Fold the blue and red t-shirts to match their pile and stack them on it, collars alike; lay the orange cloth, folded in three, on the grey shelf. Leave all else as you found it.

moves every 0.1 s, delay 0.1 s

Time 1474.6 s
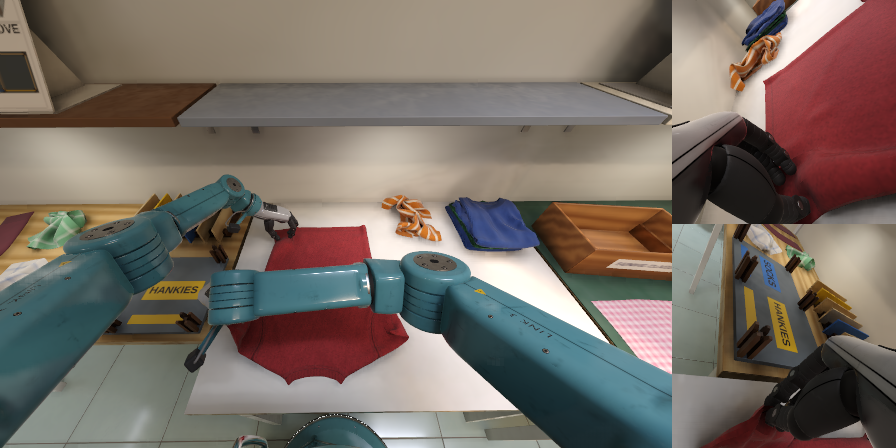C546 R442622296499600500422499562000t515541624i523552626m505540622e535575286 L457635365502600500405502469024t515473625i521434625m504434625e425565295 E500546

R501500500500500499500 L500501500500500501500t500500499
hold
hold
hold
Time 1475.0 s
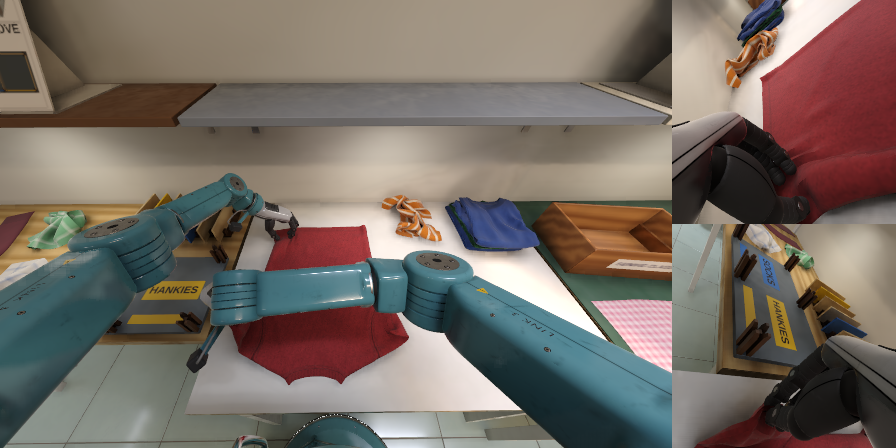C546 R442622296500600500422500562000t515541624i523552626m505540622e535575286 L457635365500600500405500470024t515473624i521434625m504434625e425565295 E500546

Lt500496500i500504500m500504500
hold
hold
Lt500496500i500504500m500504500
Li500504500m500504500
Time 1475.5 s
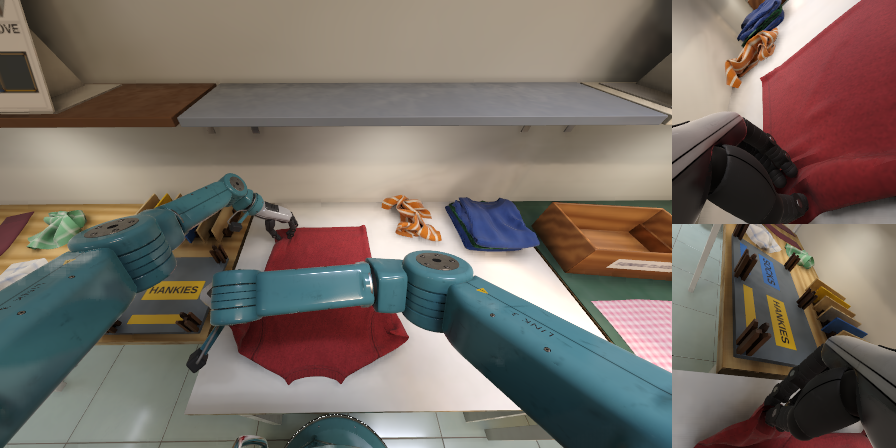C546 R442622296500600500422500562000t515541624i523552626m505540622e535575286 L457635365500600500405500470017t515470624i521438625m504438625e425565295 E500546

Lt500497500m500504500
Lt500496500i500504500m500504500
Li500504500m500504500
Lt500496500i500504500m500504500
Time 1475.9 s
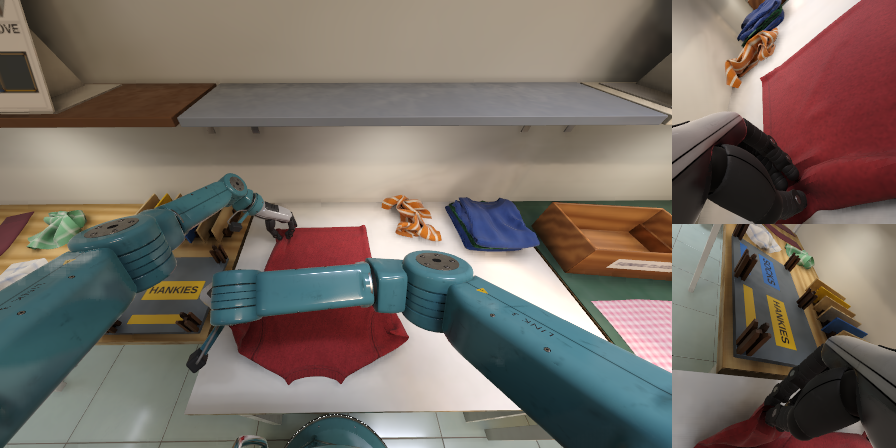C546 R442622296500600500422500562000t515541624i523552626m505540622e535575286 L457635365500600500405500470009t515466624i521442625m504443625e425565295 E500546

Lt500496500i500505500m500504500
Lt500496500i500505500m500505500
Lt499495500i500505500m500505500
Lt499495500i500506499m500505500
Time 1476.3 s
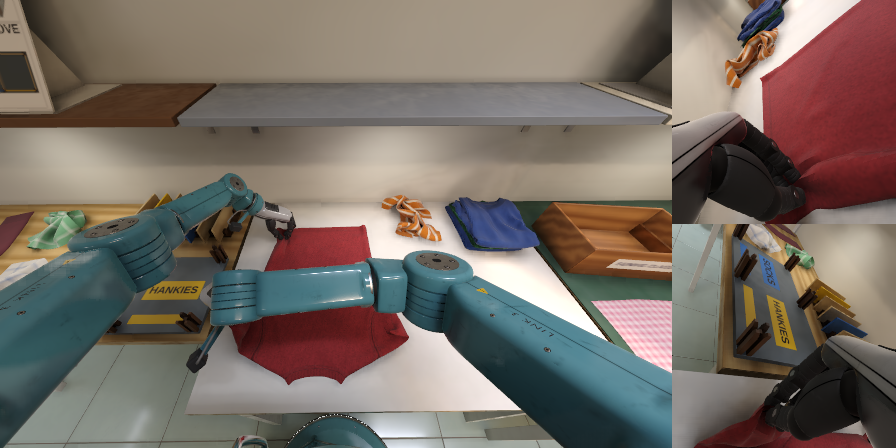C546 R442622296500600500422500562000t515541624i523552626m505540622e535575286 L457635365500600500405500470002t516463625i521446626m504447625e425565295 E500546

Lt499493500i500506499m500505500
Lt500494499i499504499m500501500
Lt501482494i498512496m500506497
Lt503470487i497520491m501510494
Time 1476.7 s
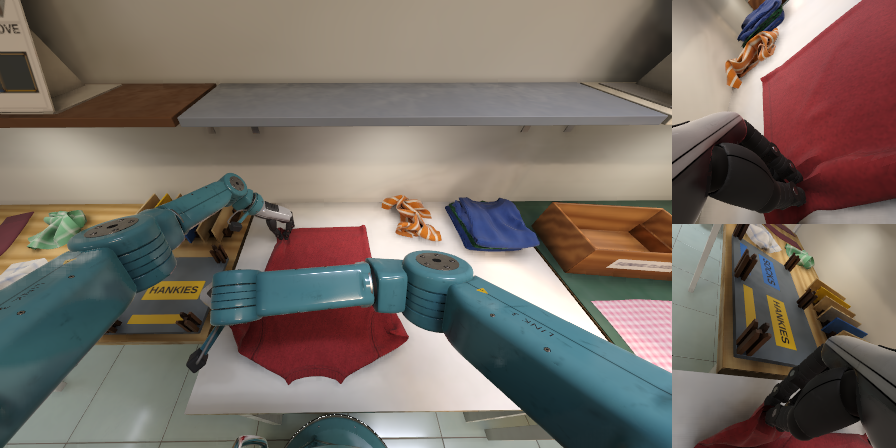C546 R442622296500600500422500562000t515541624i523552626m505540622e535575286 L457635365500600500405500470000t515462626i521448626m504450626e425565295 E500546

Lt504464482i497524488m501512493
hold
L501501500
hold
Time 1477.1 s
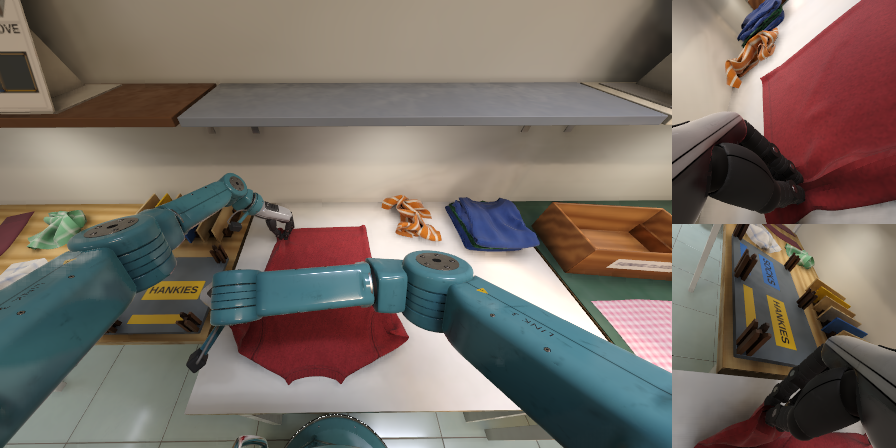C546 R442622296500600500422500562000t515541624i523552626m505540622e535575286 L457635365500600500405500470000t516461625i522449626m506451625e425565295 E500546

L501501500
hold
L501501500
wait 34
R501496500 L501500500
R503491500 L501498499e496495501
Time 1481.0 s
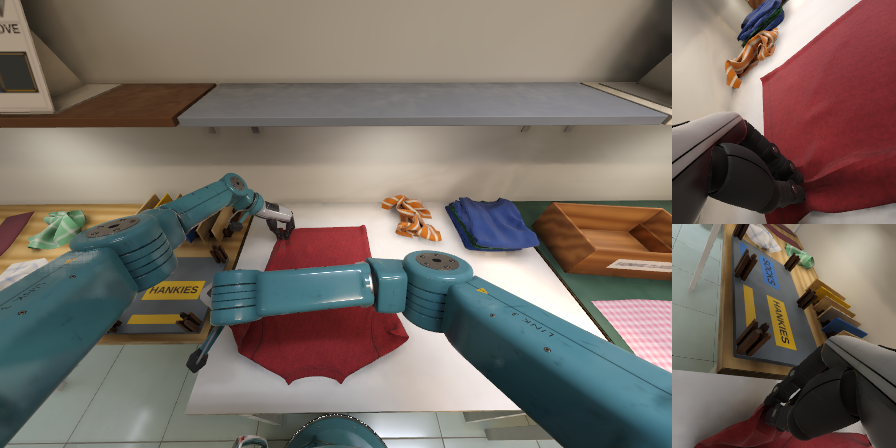C546 R442622296500600500422500562000t515541624i523552626m505540622e535575286 L458635365500600500405500470000t516461625i522449626m506451625e425565295 E500546

R506487500 L500497499e493494501
R508484500 L500495499
R510483500e509491508 L501495499
R511483501 L501494500
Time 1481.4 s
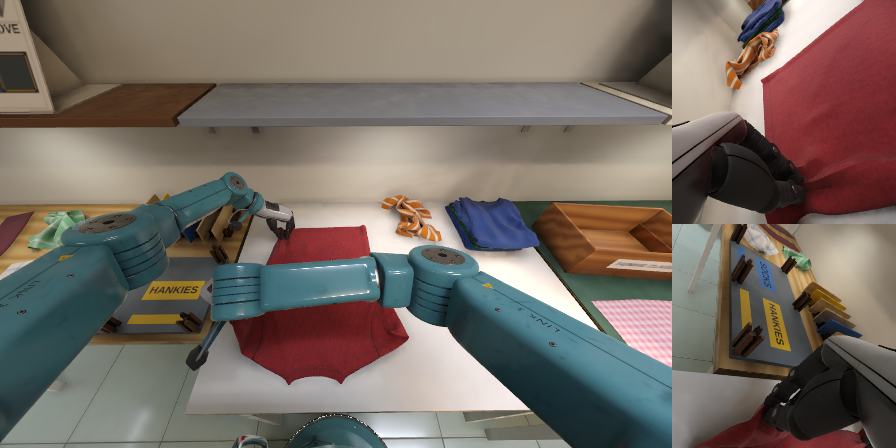C546 R445616296500600500422500562000t515541624i523552626m505540622e538572289 L458634365500600500405500470000t516461625i522449626m506451625e422562295 E500546

R513485500 L503495500502499500500
R514486500 L504495499503499501500
R515487500e514489509 L504495499503499501500
R516489500e515483511 L505495499503499501500
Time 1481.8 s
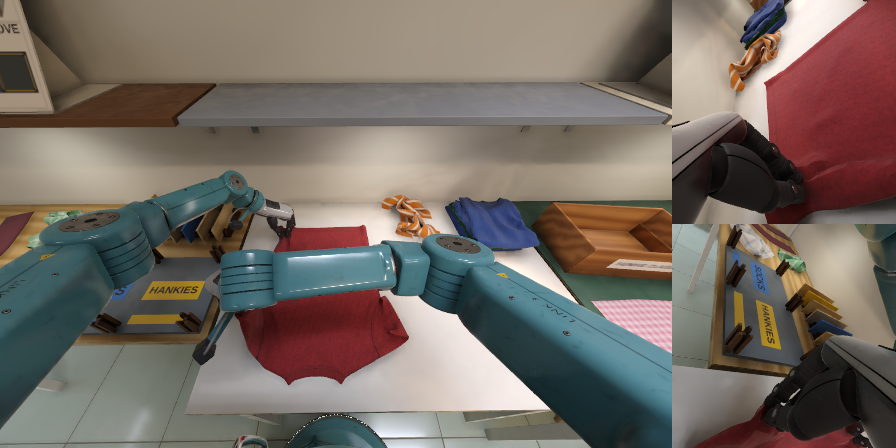C546 R451609296500600500422500562000t515541624i523552626m505540622e543569292 L459632365499600503405500469000t516461625i522449626m506451625e417561294 E500546

R517491500e516486509 L506497499502499501500
R518492500 L506497499502499500500
R519493500 L506497499502499500500
R519495500 L505497499
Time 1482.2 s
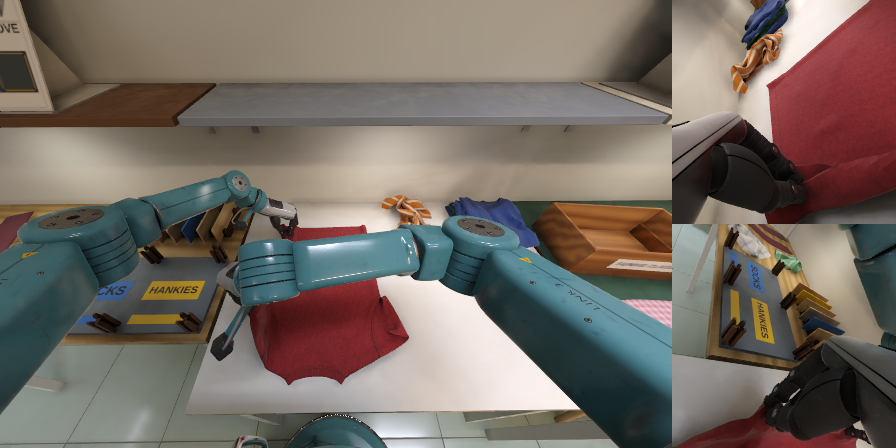C546 R458605296500600500422500562000t515541624i523552626m505540622e550565294 L462630364498600507406500467000t516461625i522449626m506451625e414559293 E500546

R515497500 L504498499501499500500
R510498500 L503500500
R505499500 L502500500501500500500
hold
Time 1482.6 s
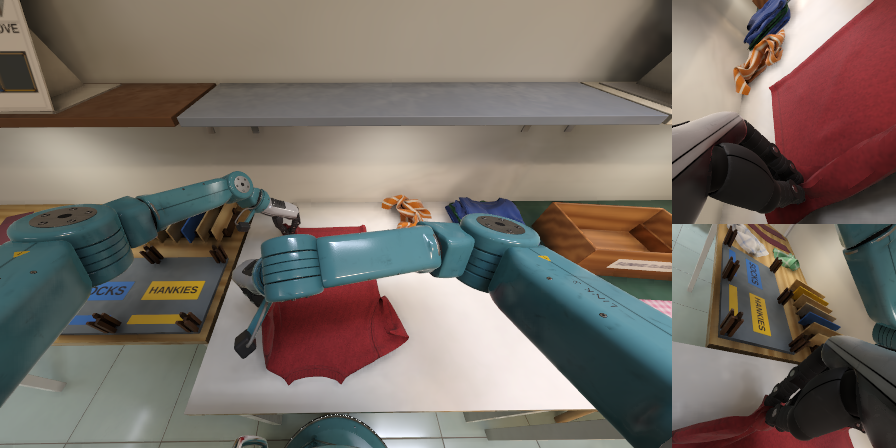C546 R464604295500600500422500562000t515541624i523552626m505540622e555565295 L463629364498600508406501466000t516461625i522449626m506451625e414559293 E500546

hold
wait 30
R501500500
R505501500 L501500500
R511502500500499500500 L502500500
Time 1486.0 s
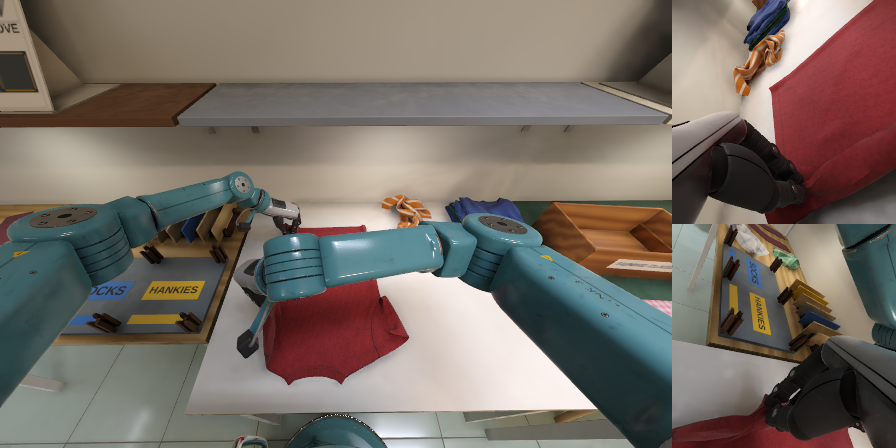C546 R465604296500600500422500562000t515541624i523552626m505540622e556565295 L463629364498600509406501466000t516461625i522449626m506451625e413558293 E500546

R517505500500498500500 L503501499501500500500
R520507500500497500500 L503501499501500499500
R521508500500497500500 L503501499501500498500
R521509500499498500500 L504501499
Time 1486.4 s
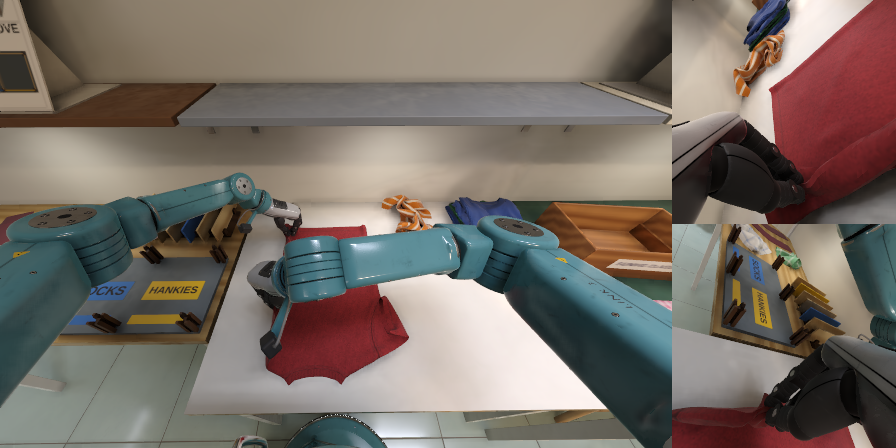C546 R472606296500600500420500560000t515541624i523552626m505540622e565567294 L465629364499600510406502466000t516461625i522449626m506451625e413559293 E500546

R521511500499498500500 L504501500502500499500
R521512500500498500500e523501496 L504501500502500499500
R519514500500497500500 L503502500502500499500
R517515500 L503502499502500499500
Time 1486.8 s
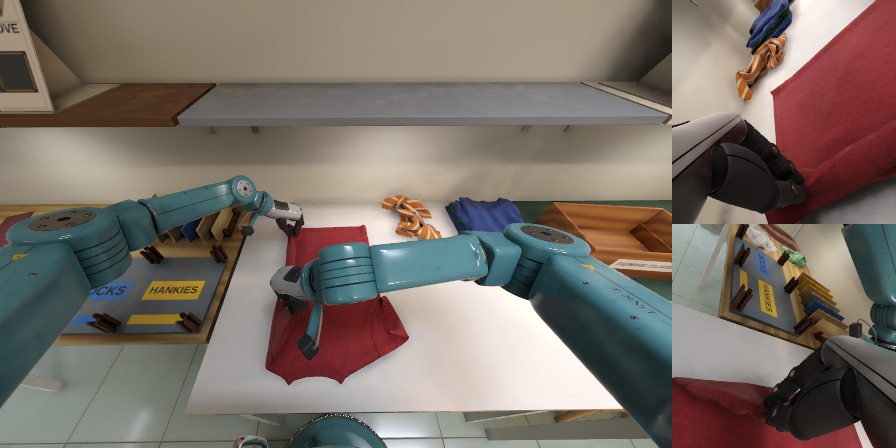C546 R481611296500600500418500557000t515541624i523552626m505540622e575568292 L466630364500599512406504466000t516461625i522449626m506451625e412560293 E500546

R517517500500498500500 L503502500502500499500
R516517501500498500500 L503502500
R515518500500498500500 L503502500502500499500
R514518500500498500500 L502503500
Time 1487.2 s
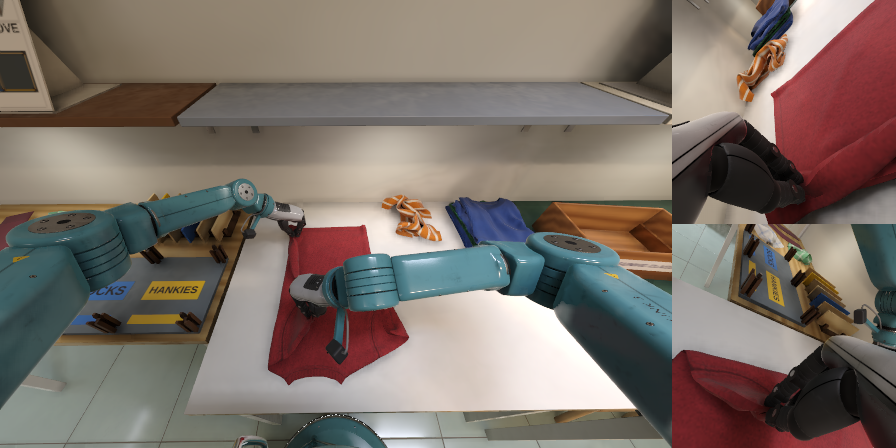C546 R488618296500600500416500554000t515541624i523552626m505540622e583571288 L468631364502599514406506467000t516461625i522449626m506451625e412561292 E500546

R514518501 L502503499502499499500
R514519501500498499500 L502503499
R513520501 L502503500501499499500
R511519500500498500500 L502503500501499498500
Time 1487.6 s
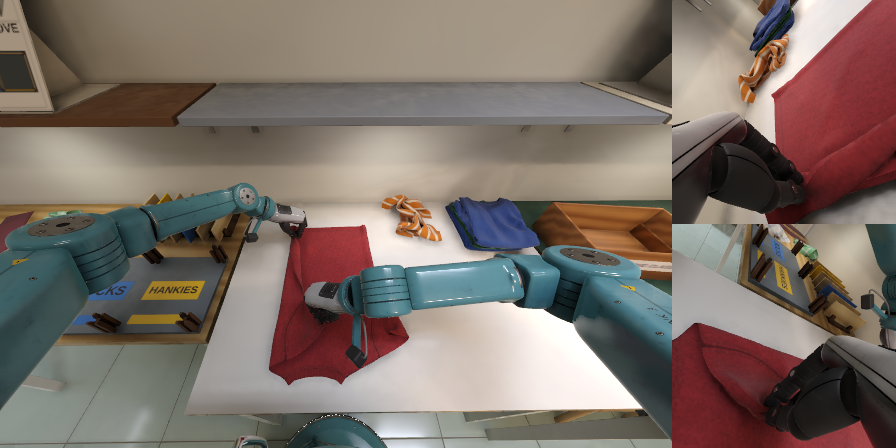C546 R494626296500600500414500552000t515541624i523552626m505540622e588573285 L469632364503599517406508466000t516461625i522449626m506451625e411562292 E500546

R509516500 L501503500
R506511500 L501502500501499499500
R503506500 L501501500
hold
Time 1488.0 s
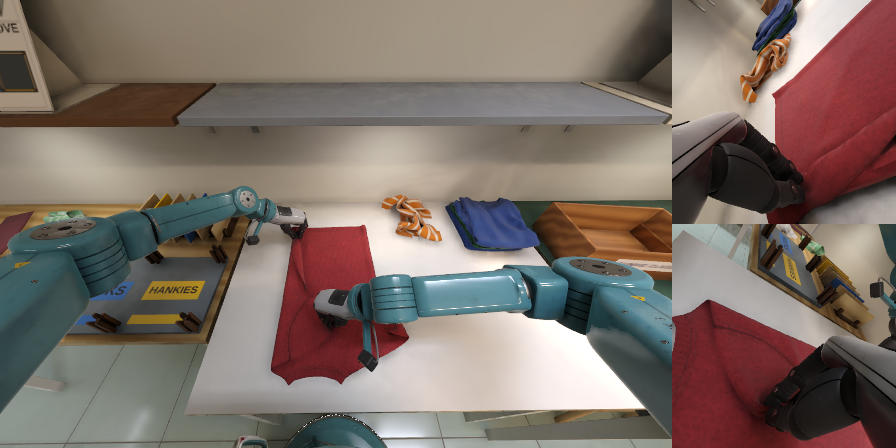C546 R497632296500600500414500551000t515541624i523552626m505540622e591575282 L469633364504598518407511465000t516461625i522449626m506451625e411562291 E500546

hold
hold
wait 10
L501501499502499499500t503466483i496522489
L503501499503498497500t502476489i497513494m498505496
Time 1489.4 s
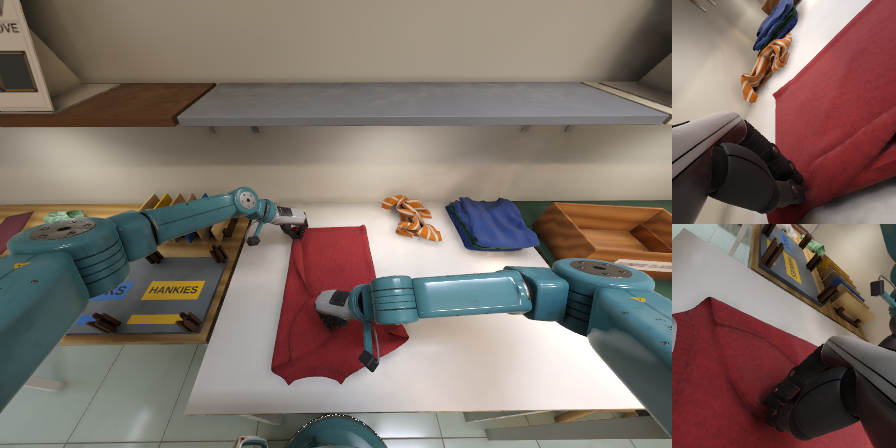C546 R497632296500600500414500551000t515541624i523552626m505540622e591575282 L469633364505598519407511464000t516461625i522449626m506451625e410563291 E500546

L505501499503499497500t500497497i499494500m499491500
L507501500t500513499i500485500m499485500
L508501501501500498500t501516499i502483500m499486500
L508500502t500517500i501484499m499486500
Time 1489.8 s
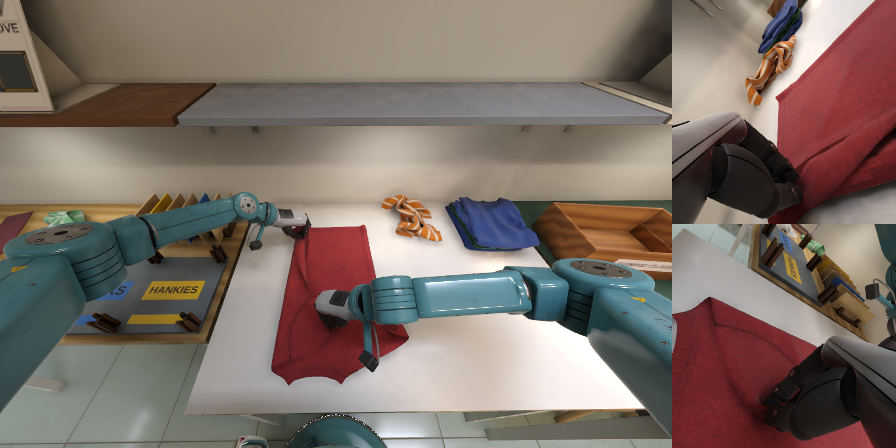C546 R497632296500600500414500551000t515541624i523552626m505540622e591575282 L472633364507597522408515464009t515465624i521441626m505441625e410564290 E500546

L508500501501500498500t500508500i500493499m499492500
L509500501t500502501i500498500
L509500501500500498500i500501500m500499500
L508499501501500498500t500498500
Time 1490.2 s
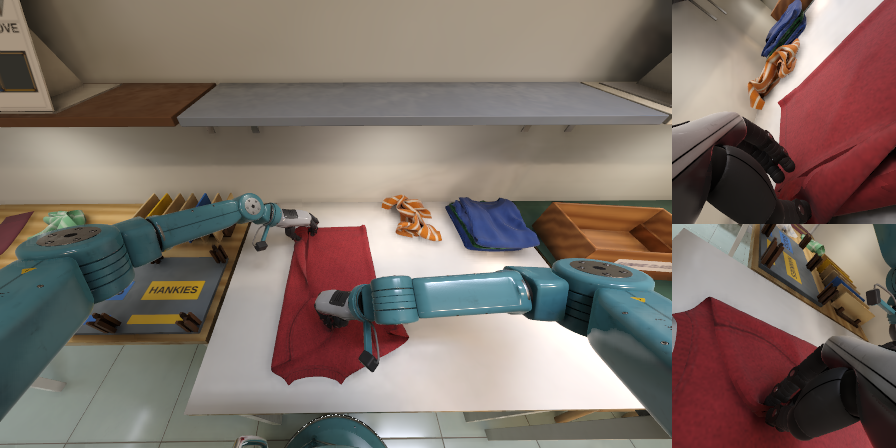C546 R497632296500600500414500551000t515541624i523552626m505540622e591575282 L476633364510597523409518464032t515477624i521430625m504431625e413565291 E500546

L508499500501500498500
L508499501
L507499501501500498500
L506500500501500498500
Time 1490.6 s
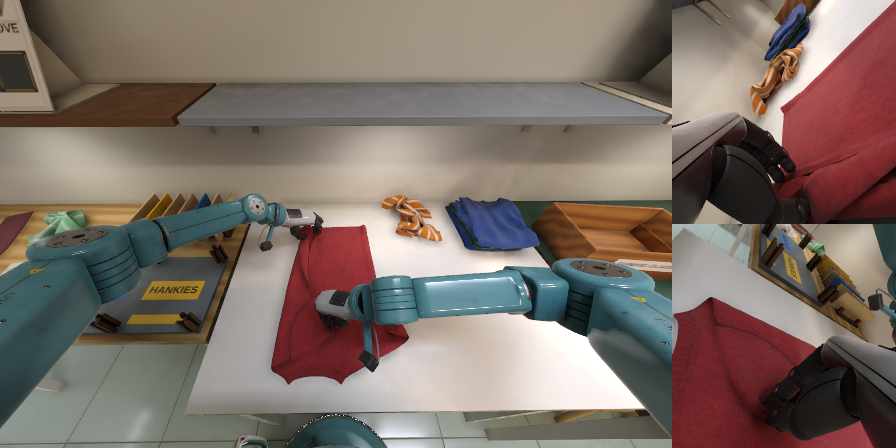C546 R497632296500600500414500551000t515541624i523552626m505540622e591575282 L479633365513596524409521464029t515475624i521431625m504431625e414566291 E500546

L504500500
L505499500501500498500
L505498500
L504498499500500498500
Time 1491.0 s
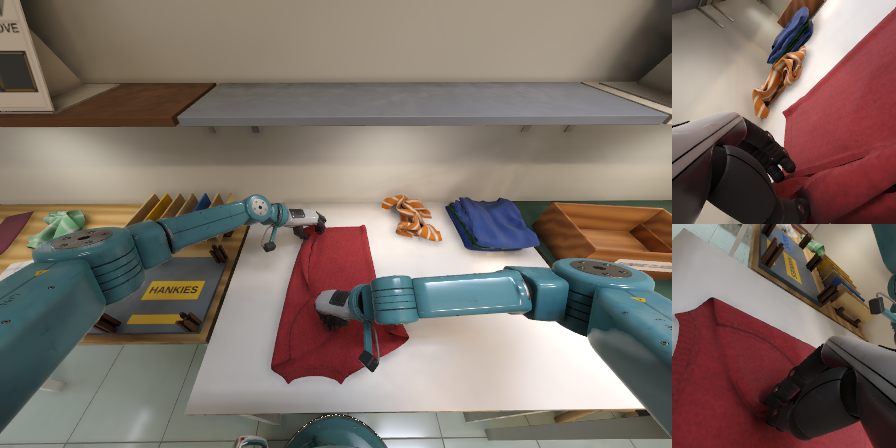C546 R497632296500600500414500551000t515541624i523552626m505540622e591575282 L481633365515596525410524464029t515475624i521431625m504431625e414567291 E500546

hold
L501500500
hold
hold
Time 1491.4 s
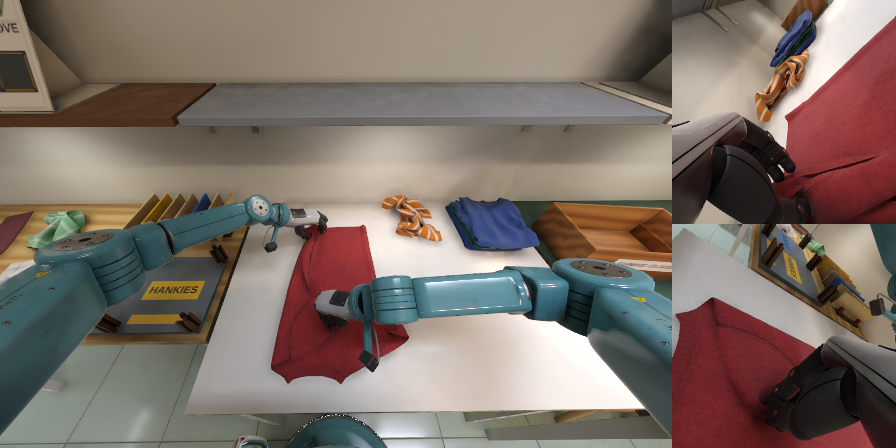C546 R497632296500600500414500551000t515541624i523552626m505540622e591575282 L482632365517595525410525464029t515475624i521431625m504431625e415568291 E500546

hold
L500501500501500500500
L500502500501500499500
L497502500
L494501500e497498499
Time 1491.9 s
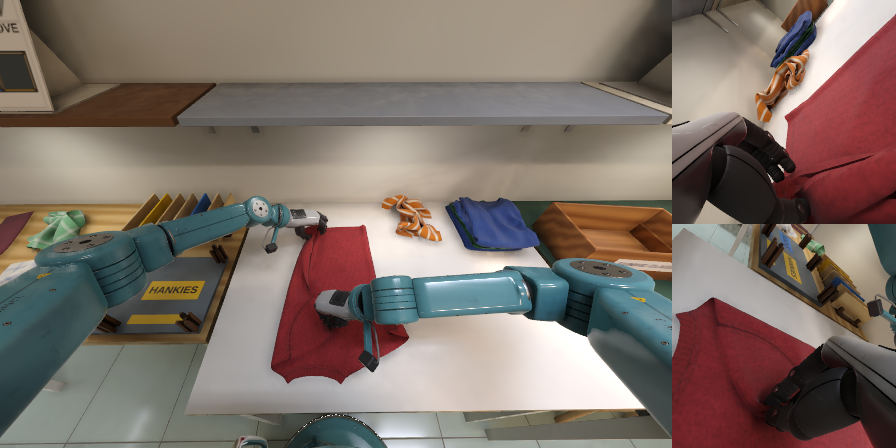C546 R497632296500600500414500551000t515541624i523552626m505540622e591575282 L482633365517595526410526464029t515475624i521431625m504431625e414569290 E500546

L492500500
L491500500
L491501500
L491500500
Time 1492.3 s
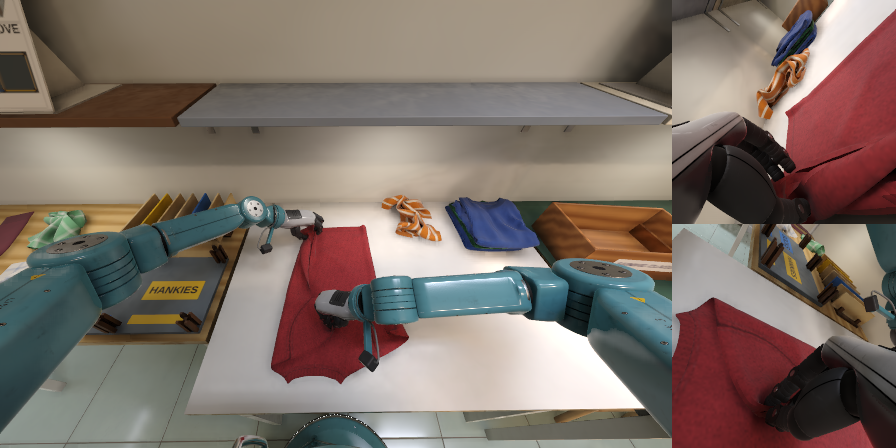C546 R497632296500600500414500551000t515541624i523552626m505540622e591575282 L478633365517595526410526464029t515475624i521431625m504431625e412568289 E500546

L490500500
L491500500
L492500500
L493500500
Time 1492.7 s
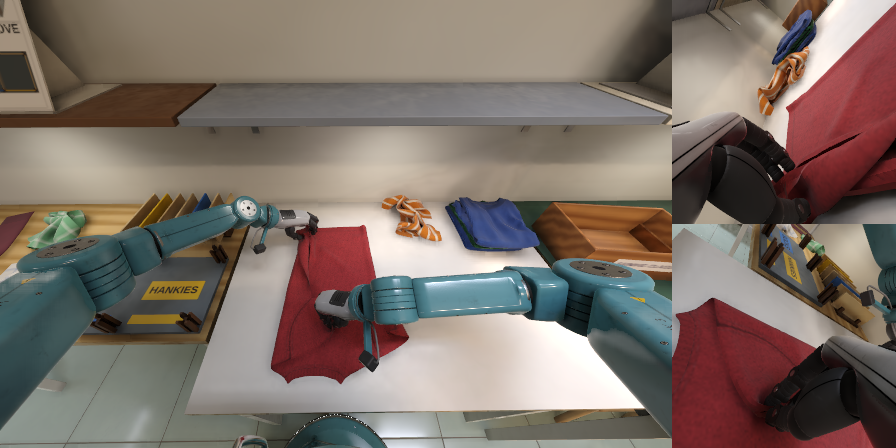C546 R497632296500600500414500551000t515541624i523552626m505540622e591575282 L475633365517595526410526464029t515475624i521431625m504431625e410569288 E500546

L494500500
L495500500
L496500500
L498499500
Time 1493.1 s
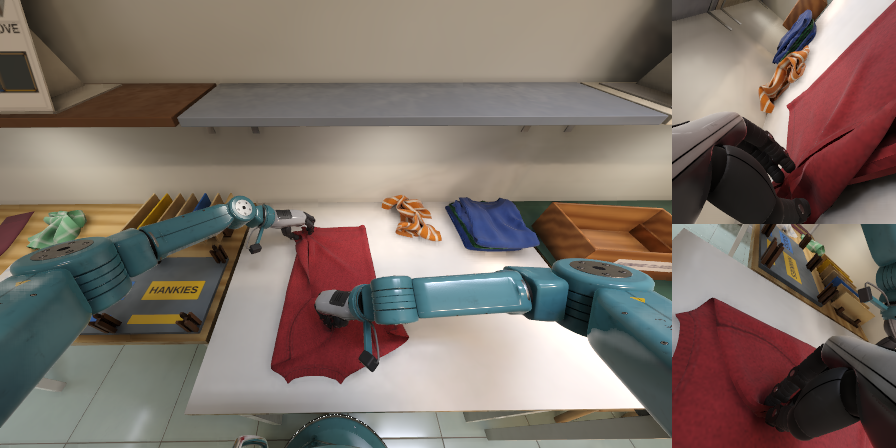C546 R497632296500600500414500551000t515541624i523552626m505540622e591575282 L472633365517595526410526464029t515475624i521431625m504431625e409569288 E500546

L499496500
L499493500
L497490500
L494488500
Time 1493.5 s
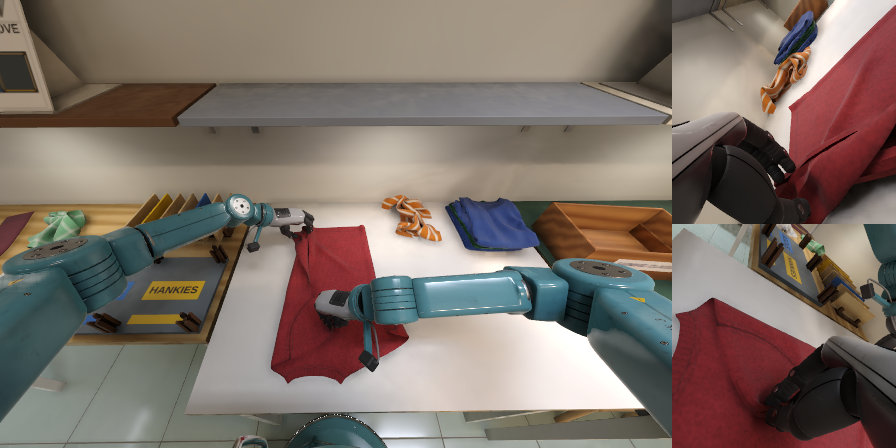C546 R497632296500600500414500551000t515541624i523552626m505540622e591575282 L472630365517595526410526464029t515475624i521431625m504431625e407567288 E500546

L489489500
L485491500
L483494500
L483498500
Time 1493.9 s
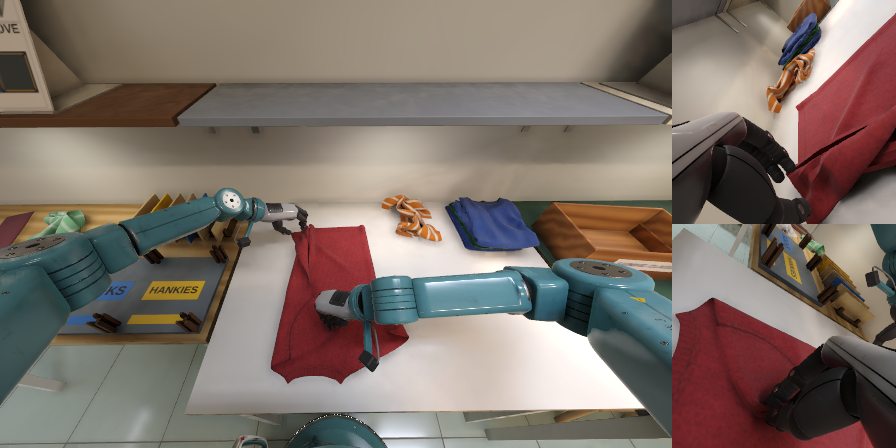C546 R497632296500600500414500551000t515541624i523552626m505540622e591575282 L466626365517595526410526464029t515475624i521431625m504431625e403565286 E500546

L489500500
hold
hold
R498495500 L506502501500500499500
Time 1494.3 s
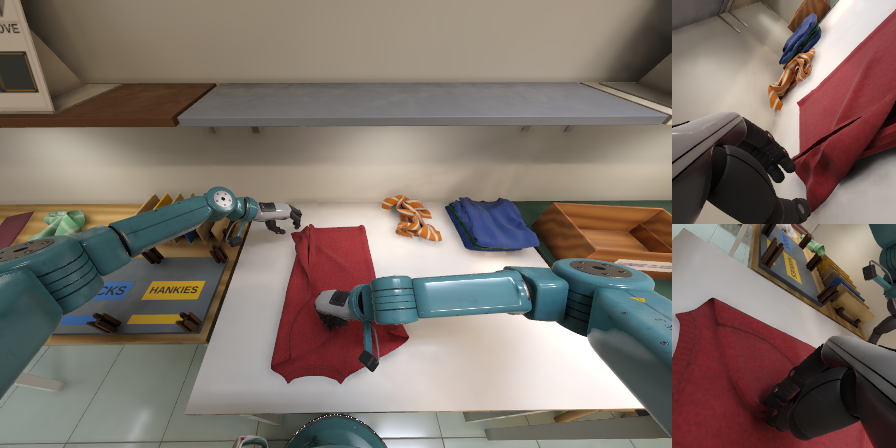C546 R497632296500600500414500551000t515541624i523552626m505540622e591575282 L463626365517595526410526464029t515475624i521431625m504431625e402566285 E500546

R495489500 L511504501499500498500e508501504
R492483500500501500500 L515505501498501497500
R489479500500502500500e490491510 L515506501499501497500
R486478500500502500500e486491512 L512508500499501497500
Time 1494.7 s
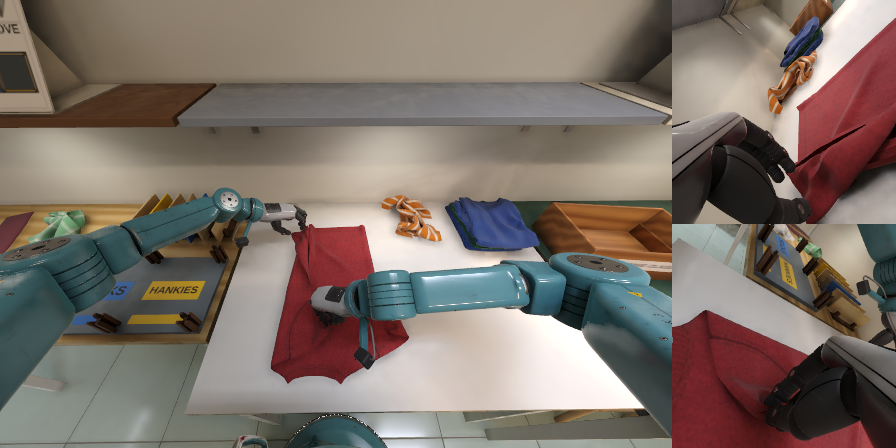C546 R494626296500600500415500552000t515541624i523552626m505540622e588573285 L469628365521595524411529465029t515475624i521431625m504431625e406568287 E500546

R484479500500502500500e484492511 L508508501499502497500
R483480499500502500500 L505508501498502498500
R483480499500502500500 L503508501498501499500
R483481499500502500500 L501507500499501499500
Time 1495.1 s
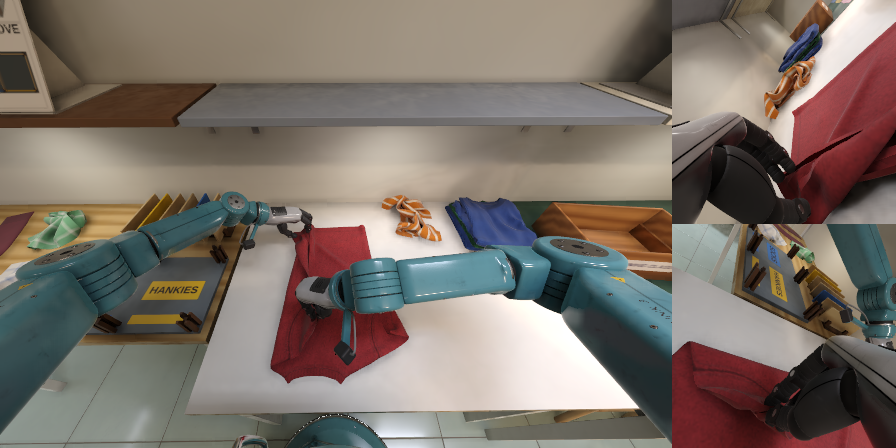C546 R487617296500600500416500555000t515541624i523552626m505540622e581570289 L471632365525595521411531466029t515475624i521431625m504431625e411571288 E500546

R482482500500502500500 L501506500499501499500
R485487499 L500505500
R489491500500501500500 L500503500499500500500
R492494500 L498501501
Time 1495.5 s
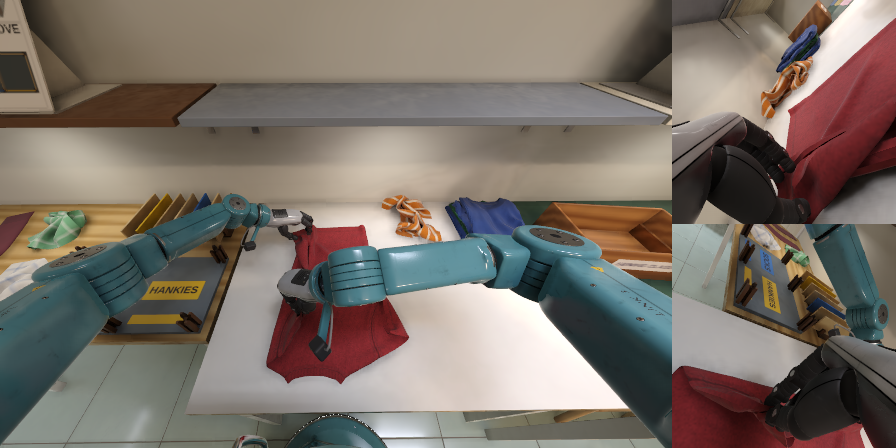C546 R481611296500600500417500556000t515541624i523552626m505540622e573568292 L472634365526595519411531466029t515475624i521431625m504431625e413572288 E500546

R493495500500501500500 L495500501
R492494500 L493500501t500501500
R490493500500502500500 L491500501
R488492500 L490500501
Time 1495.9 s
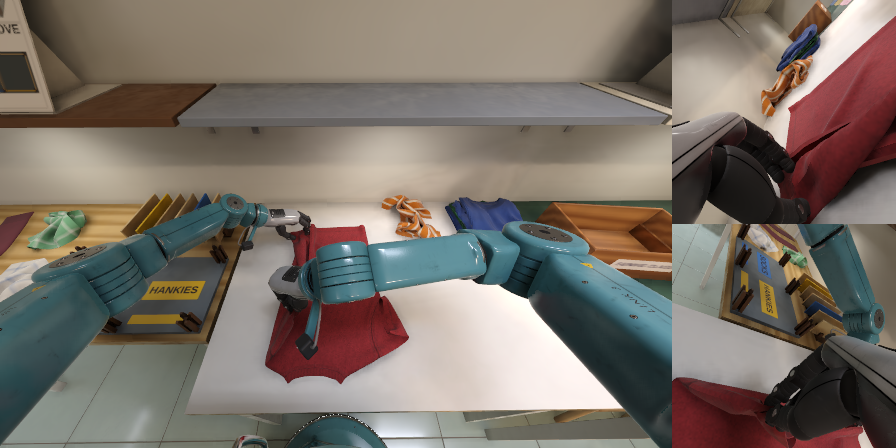C546 R477608296500600500418500558000t515541624i523552626m505540622e569567293 L469634366526595519411531466029t515475624i521431625m504431625e413572288 E500546

R487493500500502501500 L490500501
R487494500 L490500502t500498500i500501500
R487495500500502500500 L490500502t501494499i500503500m500502500
R486496500 L489501502t501492498i500504499
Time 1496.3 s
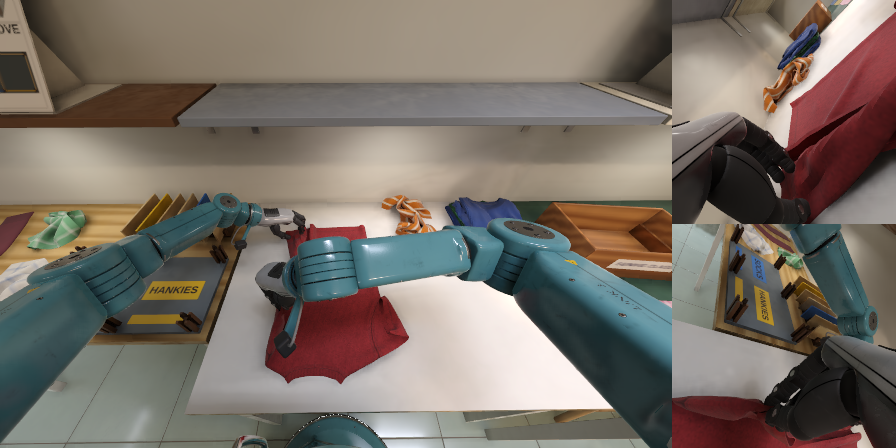C546 R471606296500600500420500560000t515541624i523552626m505540622e563566294 L465634366526595519411531466027t515473624i521432625m504431625e412572287 E500546

R485498500 L489501502t500494499m500503500
R486499500500501500500 L489500502t500498500
R486500500e485497501 L490500502t499507502i500496501m500498500
R486500500501501500500 L489500502i500496501
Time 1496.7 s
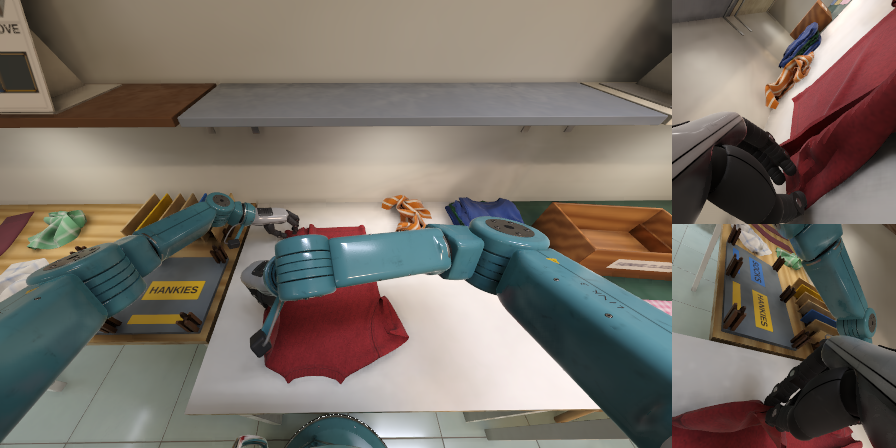C546 R465605296500600500421500561000t515541624i523552626m505540622e556566295 L460634367526595519411531466021t515469623i521434624m504433625e412572287 E500546

R486501500 L489500503
R486501500500501500500 L489500503
R486502499 L491500503
R489501500 L493500502
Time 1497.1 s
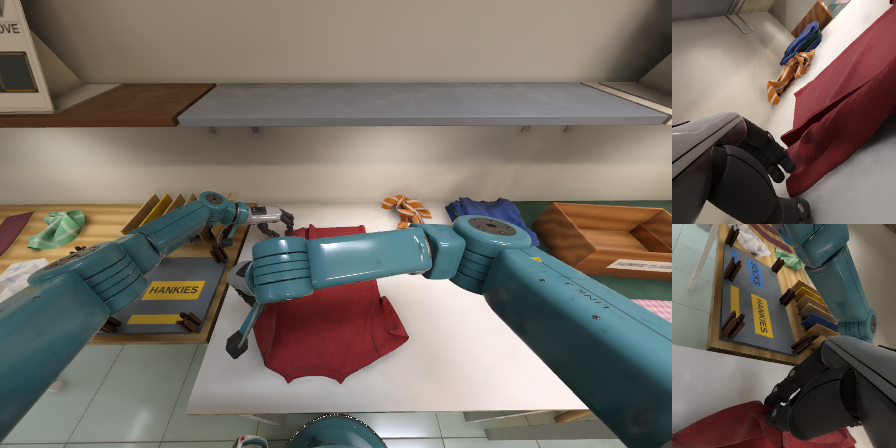C546 R459606296500600500422500562000t515541624i523552626m505540622e550565294 L455634368526595519411531466029t515475625i521431625m504431625e413572288 E500546

R493501500 L495500502
R496501500 L497500501
R499501500
hold
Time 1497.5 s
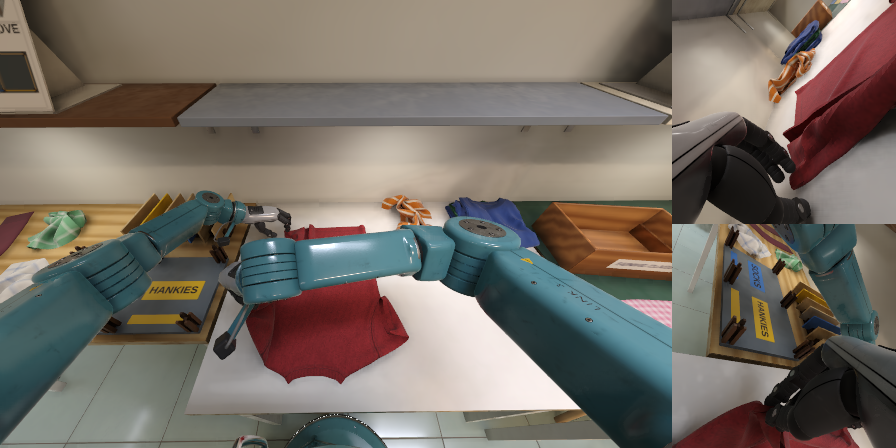C546 R457606296500600500421500562000t515541624i523552626m505540622e548566294 L454634369526595519411531466029t515475625i521431625m504431625e414572288 E500546

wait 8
Lt501501499
hold
hold
hold
Lt500500501
hold
hold
hold
Lt499499500
hold
hold
hold
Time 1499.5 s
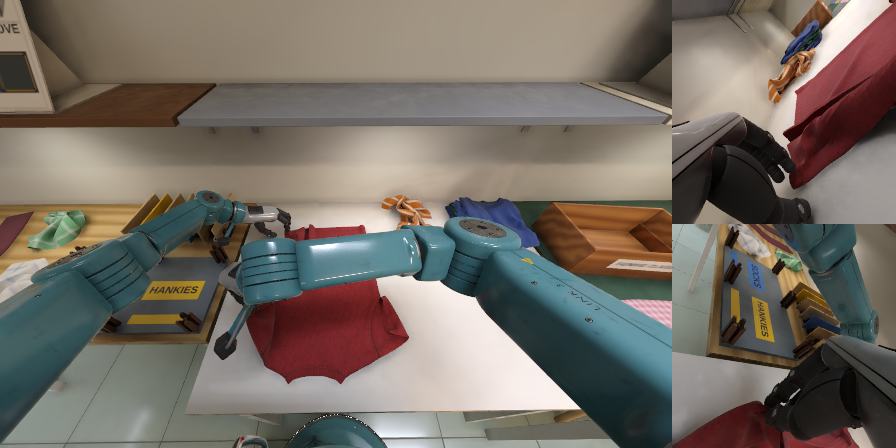C546 R457606296500600500422500562000t515541624i523552626m505540622e548566294 L454634369526595519411531466029t515475625i521431625m504431625e413572288 E500546

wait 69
L502499498498500502500
L504499495495500504500
L506498493493500507500
L508499492491499509500
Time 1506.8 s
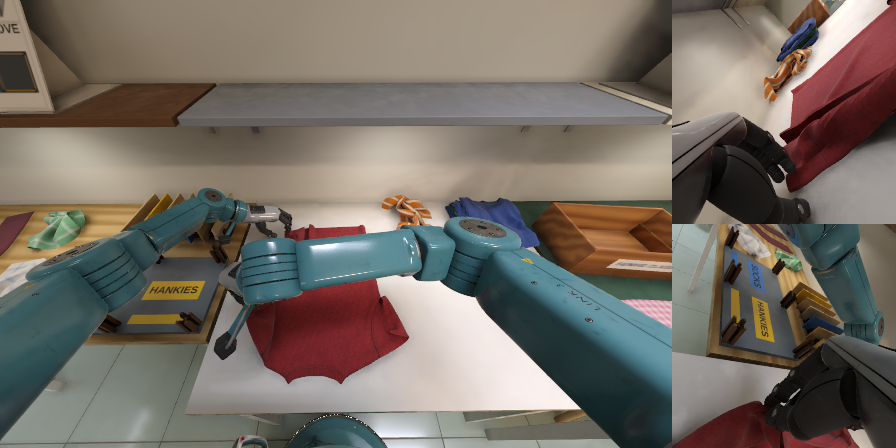C546 R457606296500600500422500562000t515541624i523552626m505540622e548566294 L455634367520597513410524465029t515475625i521431625m504431625e412570289 E500546

L507499493491497510500e498484506
L506500494492497510500
L505501496493496510500
L505503498494495510500
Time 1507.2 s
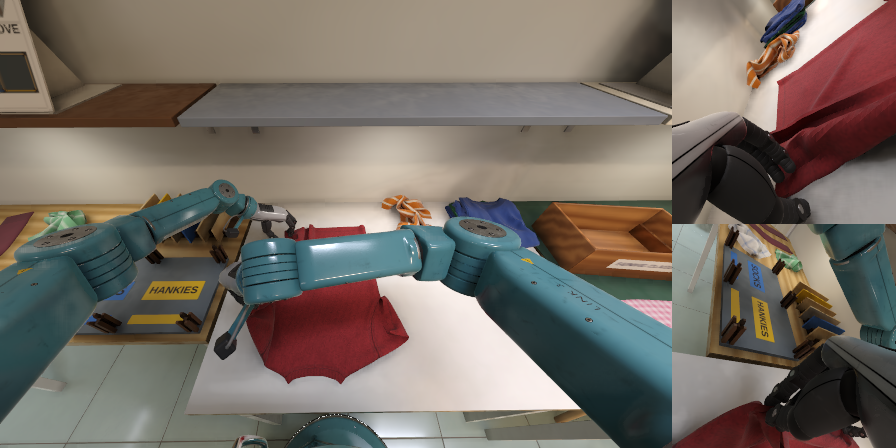C546 R457606296500600500422500562000t515541624i523552626m505540622e548566294 L457634364505600502409505458029t515475625i521431625m504431625e413564291 E500546

L503504499496495508500
L501503500498497506500
L497502500499498503500
L495500501
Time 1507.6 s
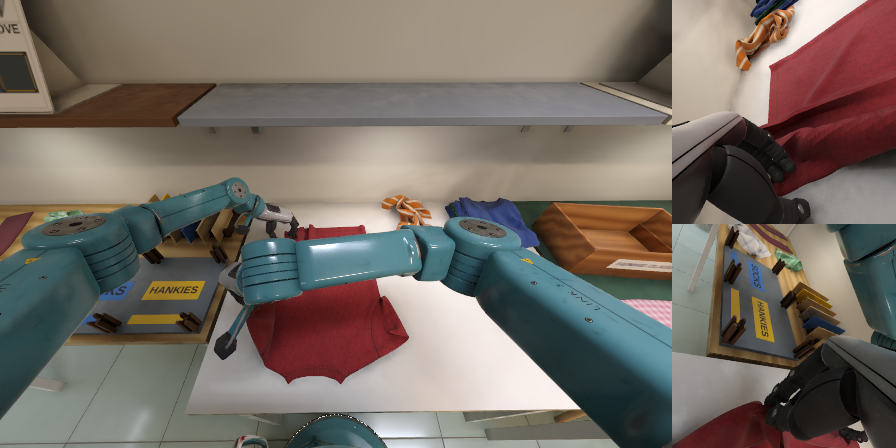C546 R457606296500600500422500562000t515541624i523552626m505540622e548566294 L457635363496600498412495453029t515475625i521431625m504431625e414562293 E500546

L493500501
L491500502
L489500502
L489501502
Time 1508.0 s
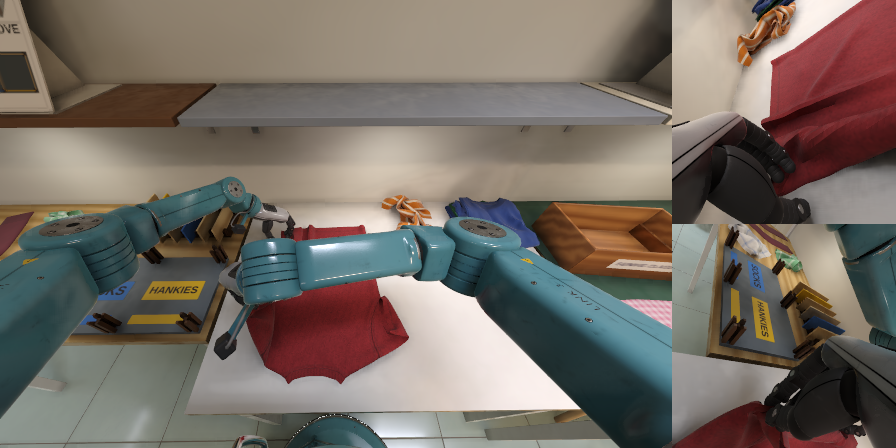C546 R457606296500600500421500562000t515541624i523552626m505540622e548566294 L454635364496600498412495453029t515475625i521431625m504431625e414562292 E500546

L490501502
L491500502
L490500502
L490500501
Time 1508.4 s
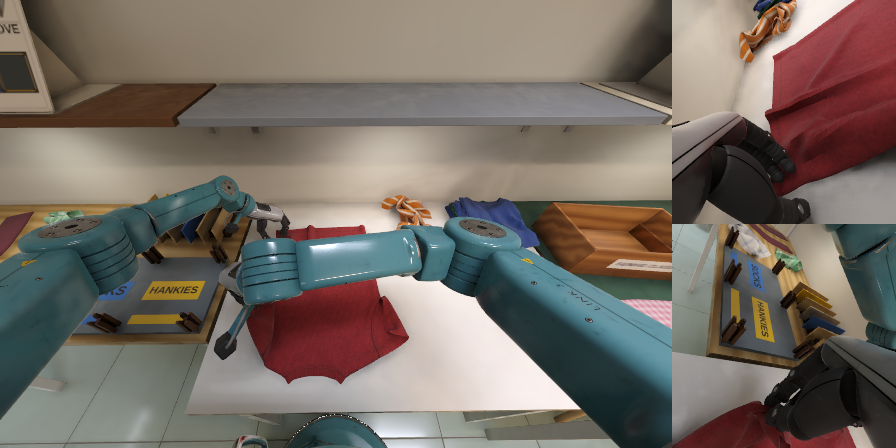C546 R457606296500600500422500562000t515541624i523552626m505540622e548566294 L449635365496600498412495453029t515475625i521431625m504431625e414562292 E500546

L492500501
L494501501
hold
hold
